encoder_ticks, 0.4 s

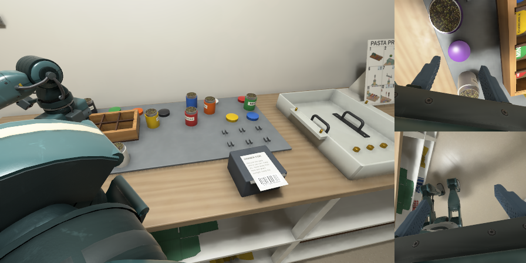R joints -17 141 42 87 -41 104 -150, 391 -279 400, 0 0 -100, 0 -100 0, 110. L joints 94 136 -86 120 -89 96 -79, 125 561 102, 1 0 -100, 89 45 1, 66. Torso joints 312. Base. Head 45 39. Camera 90 60 451, 55 55 -63, 70 -71 0
1860,3656,2528,3033,1584,3227,341,110,3114,3593,1064,3411,1034,3142,1147,66,312,0,0,2048,2556,2491

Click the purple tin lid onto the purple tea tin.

1860,3657,2528,3033,1584,3227,342,110,3114,3597,1033,3414,1022,3116,1140,66,312,0,0,2048,2555,2491
